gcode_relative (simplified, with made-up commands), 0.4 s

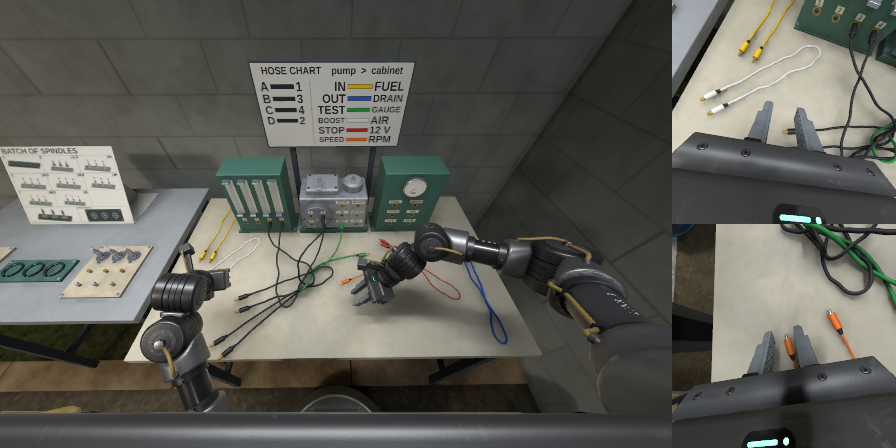R 421 -63 59, -10 56 -82, 98 18 0, 27. L 452 343 139, 62 18 -77, 18 -98 -8, 31. Base. Head 0 48. Camera 129 0 718, 67 0 -74, 0 -100 0

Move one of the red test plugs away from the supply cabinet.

T1 G91 G1 X16.9 Y-8.0 Z0.1 A0.1 B0.0 C-3.2 S27.4
